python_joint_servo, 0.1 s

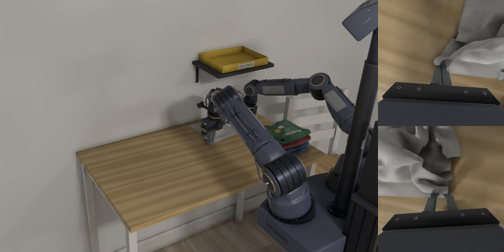R joints 7 71 33 49 -54 65 -170, 687 -126 14, 16 8 -98, 27 -96 -3, 23. L joints -7 69 14 52 -41 64 -137, 658 75 21, 12 3 -99, 21 -98 -1, 2. Torso joints 436. Base. Camera -737 1049 985, 75 -46 -47, -51 -86 2
right.servo_j([0.121, 1.244, 0.576, 0.852, -0.936, 1.129, -2.958])
right.gripper.move(0.023)
left.servo_j([-0.125, 1.200, 0.243, 0.906, -0.708, 1.116, -2.398])
left.gripper.move(0.002)
torso.move(0.436)
base.move(0.000, 0.000, 0.000)

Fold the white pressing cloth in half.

right.servo_j([0.122, 1.246, 0.577, 0.862, -0.936, 1.118, -2.956])
right.gripper.move(0.020)
left.gripper.move(0.005)
